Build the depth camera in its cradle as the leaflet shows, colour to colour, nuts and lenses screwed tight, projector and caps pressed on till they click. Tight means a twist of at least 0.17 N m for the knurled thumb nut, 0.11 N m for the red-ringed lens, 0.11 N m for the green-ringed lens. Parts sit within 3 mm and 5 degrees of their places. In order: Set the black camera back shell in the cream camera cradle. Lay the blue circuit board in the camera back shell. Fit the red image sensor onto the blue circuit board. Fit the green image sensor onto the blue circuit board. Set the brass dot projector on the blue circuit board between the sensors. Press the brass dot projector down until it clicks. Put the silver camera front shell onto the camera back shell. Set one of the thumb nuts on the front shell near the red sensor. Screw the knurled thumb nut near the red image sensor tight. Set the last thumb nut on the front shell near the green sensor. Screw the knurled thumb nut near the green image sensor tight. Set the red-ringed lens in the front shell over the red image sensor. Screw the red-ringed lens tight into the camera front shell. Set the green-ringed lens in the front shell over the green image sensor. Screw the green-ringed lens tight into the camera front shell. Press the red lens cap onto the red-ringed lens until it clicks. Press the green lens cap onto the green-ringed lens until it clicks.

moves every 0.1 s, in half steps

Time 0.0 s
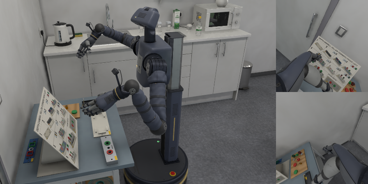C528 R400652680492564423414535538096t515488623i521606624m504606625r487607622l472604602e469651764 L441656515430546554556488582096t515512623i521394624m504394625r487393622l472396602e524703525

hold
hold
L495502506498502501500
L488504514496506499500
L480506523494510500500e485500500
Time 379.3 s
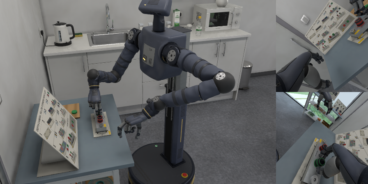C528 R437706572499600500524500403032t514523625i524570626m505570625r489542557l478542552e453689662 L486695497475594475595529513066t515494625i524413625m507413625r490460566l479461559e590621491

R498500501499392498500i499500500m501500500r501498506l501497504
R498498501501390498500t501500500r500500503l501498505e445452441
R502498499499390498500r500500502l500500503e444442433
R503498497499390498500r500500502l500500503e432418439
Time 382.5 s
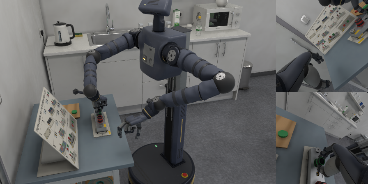C528 R437706572500600500532500595022t515529624i524565625m506565625r490540562l479539556e428638621 L486695497475594475595529513066t515494625i524413625m507413625r490460566l479461559e590621491

R498500501498598501500r500500497l500500498
R499500502500604500500l500500498
R501500502500606500500t502514496i498492498r500501497l500500498
R501500502500606500500t503517495i498491497m499493497l500501498
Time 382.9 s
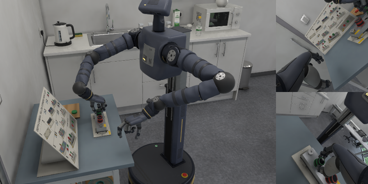C528 R437706572499600501588500547022t515528624i524565625m506565625r490540559l479540553e424642632 L486695496475594475595529513066t515494625i524413625m507413625r490460566l479461559e590621491

R501500502498606501500t503519494i498490497m499492497r500501498l500501498
R501500502498606501500t503520494r500501498
R501498502498606499500l500501499
R501500502498606499500r499501499
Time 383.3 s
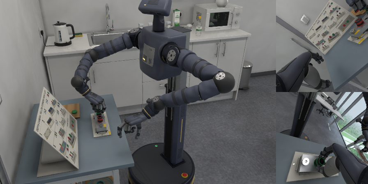C528 R437706572500600501595500470021t515528624i524565625m505564625r490541556l478541551e420646653 L486695497475594475595529513066t515494625i524413625m507413625r490460566l479461559e590621491

R501500502498604501500
R502500501500596500500
R502500501500588500500
R502498499498566501500e505506544
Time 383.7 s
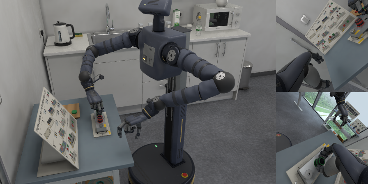C528 R437706573500600501552501415021t515529624i524565625m505564625r490542556l478542551e419644669 L486695497475594475595529513066t515494625i524413625m507413625r490460566l479461559e590621491

R502498499498540501500
R502498499498524501500t502516495i499491498m501494498r500501500e508518514
R504498499500520500500t502514496i499492498m501495498e510522512
R504498499501520502500e514530511
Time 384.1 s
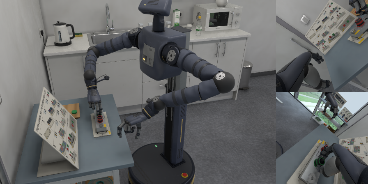C528 R437706572501600500530500405022t515528624i524565625m506564625r490542556l478542551e421648673 L485695497475594475595529513066t515494625i524413625m507413625r490460566l479461559e590621491

R505498496501518502500t502517495i498491497m500494497e523552508
R509498495499516502500t503519494m500493497e551598503
R504498499500518500500t503521493i498491497e575624498
R500500500500520500500t504521494e579612491
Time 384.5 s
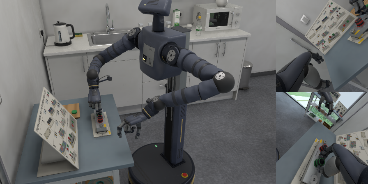C528 R437706572500600500517500401021t514528624i523564625m506564625r490543556l478542551e430666675 L485695497475594475595529513066t515494625i524413625m507413625r490460566l479461559e590621491

R502500499501520502500e572588482
R504498499501520502500e572576476
R503498497501530502500e606594456
R501498498500544500500e641604433
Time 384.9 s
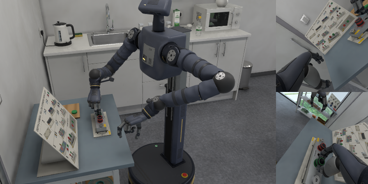C528 R437706572500600500499500400022t515528624i523564625m506564625r490543556l478542551e448685670 L485695497475594475595529513066t515494625i524413625m507413625r490460566l479461559e590621491

R502500499500536500500e611570446
R502500499502516501500
R502500499
hold
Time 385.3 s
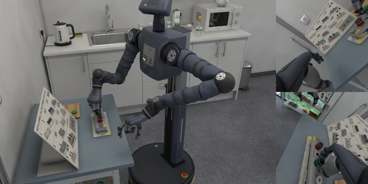C528 R437706572500600500482500402021t515528624i523565625m507565625r490543556l478542551e462694663 L486695496475594475595529513066t515494625i524413625m507413625r490460566l479461559e590621491

Rt504515496i499492498m499495498
Rt503514496i499493498
hold
R504498499t503516495i499492498m500494498
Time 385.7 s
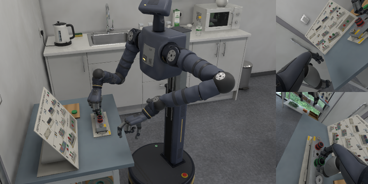C528 R437706573500600500482500402022t515528624i524565625m506565625r490543556l478542551e462694663 L486695497475594475595529513066t515494625i524413625m507413625r490460566l479461559e590621491

Rt503518495i499491498
Rt504520494i499490497m500492497
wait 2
Rt502512497i499494499m500496499
R504500499500498500500t500502500i500499500m500499500
R504500499500496500500t500499500i500501500m500501500
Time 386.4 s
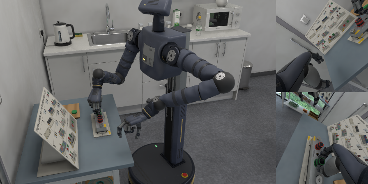C528 R437706572500600500483500402022t515528624i524565626m505565625r490543556l478542551e462694663 L485695497475594475595529513066t515494625i524413625m507413625r490460566l479461559e590621491

R502500499500492500500t500498500i500503500m500503500
R502500499500474500500t501497500i500504500m500504500
R500500500500450500500t501497500i500504500m500503500
R498500501500422500500
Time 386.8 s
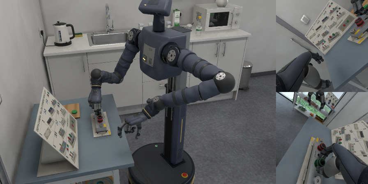C528 R438706572499600500503500400030t515524625i524569626m505569625r490543556l478542551e458692663 L486695497475594475595529513066t515494625i524413625m507413625r490460566l479461559e590621491

R496500501500402500500r500499502l500499501
R498500501499394498500m501501500r500497503l500499503
R498500501501390498500r500498506e443452444
R500498500499390498500r500499504l501499505
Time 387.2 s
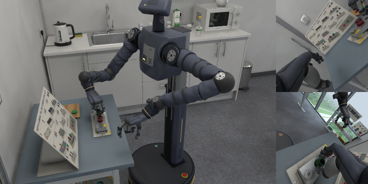C528 R437706572499600500571501429032t515523625i524570625m506570625r490540559l478541553e444682656 L486695497475594475595529513066t515494625i524413625m507413625r490460566l479461559e590621491

R501496498499390498500e435426438
R501498498500390500500r500500502l500500503e424402441
R498500501500390500500r500500502l500500502e433392437
R498500501500392500500r500500502e451392427
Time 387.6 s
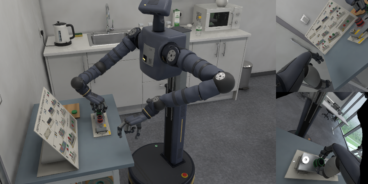C528 R437706572500600500600500504032t515523625i524570625m506570625r490540563l478540558e431664643 L486695497475594475595529513066t515494625i524413625m507413625r490460566l479461559e590621491

R500498500500392500500r500500502e470396421
R500498500500392500500r500500502l501500501e485400421
R500500500500392500500r500500502e496404426
R500500500500392500500l500499501e506410429
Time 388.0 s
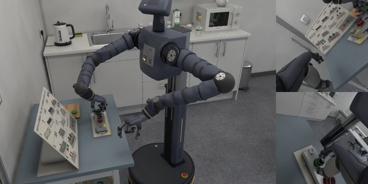C528 R437706572500600499574501567032t515523625i524570625m506570625r490540565l479540559e426642627 L486695496475594475595529513066t515494625i524413625m507413625r490460566l479461559e590621491

R500500500502394499500l500499501e513432446
R501500502502412499500e513450459
R501500502502436499500
R499500502500466500500
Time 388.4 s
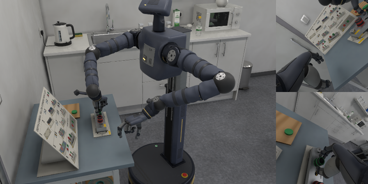C528 R437706572500600500508500600032t515523625i524570625m506570625r490540566l478539560e428630618 L486695496475593475595529513066t515494625i524413625m507413625r490460566l479461559e590621491

hold
R500500500
hold
Rt500505500i500495500m500496500
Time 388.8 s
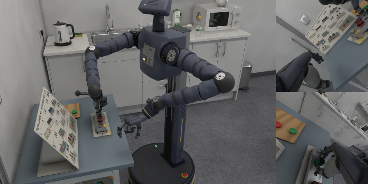C528 R437706572500600500503500600032t515523625i524570625m506570625r490540566l479539560e429630618 L486695497475594475595529513066t515494625i524413625m507413625r490460566l479461559e590621491

Rt500506500m500495500
R500500500500502500500i499495500m500495500
R500500500500504500500t500505500i499500500m500495500
R500500500500506500500t500504499i499497499m500498499
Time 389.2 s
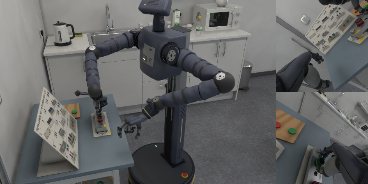C528 R437706572500600500505500600024t515527625i524567626m506566626r490540566l479539560e429630618 L486695497475594475595529513066t515494625i524413625m507413625r490460566l479461559e590621491

R500500500500508500500t501511497i499493498m500495498r500501498l500501498
R500500500500516500500t502517494i499489497m499492496r500500497l501500497
R500500500500536500500t501514496i499492498m499494497l501501497
R500500500500556500500i499491498m500493497r500500497l501501497
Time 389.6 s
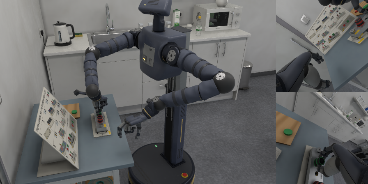C528 R437706572500600500519500598021t515529624i524566625m506565625r490540564l479539557e428631619 L486695497475594475595529513066t515494625i524413625m507413625r490460566l479461559e590621491

R500500500500576500500r500500497
R501500502500592500500m500494498l500500498
R501500502500598500500r500500497l500500498e476510551
R501500502498598501500t502515496l500500498
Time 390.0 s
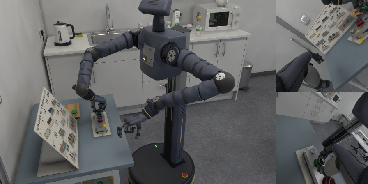C528 R437706572500600501574500567021t514529624i524565625m506565625r490540560l479540554e425635626 L485695496475594475595529513066t515494625i524413625m507413625r490460566l479461559e590621491

R501500502498598501500t503517495i498491498m500493498r500501497l500501498
R501500502499600498500t503518494i498491497l500501498
R501500502499600498500t503521493i498490497m500492497r500501498l500501498
R502500501500598500500r500501498
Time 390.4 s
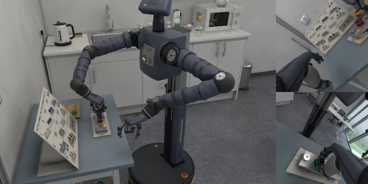C528 R437706572500600500600500500021t514528624i524565625m506564625r490541557l478541552e419636643 L485695497475594475595529513066t515494625i524413625m507413625r490460566l479461559e590621491

R502500501498598501500
R502500501498598501500t504520494r500501499
R502500501498598501500
R504500501498592501500e491452559
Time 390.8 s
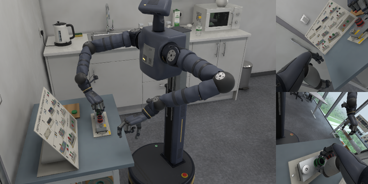C528 R437706572500600501574501433021t514528624i524565625m506564625r490542556l478542551e416634661 L485695497475594475595529513066t515494625i524413625m507413625r490460566l479461559e590621491

R504498501498564501500
R504498501499534498500
R502500499500520500500
R502500499501518502500
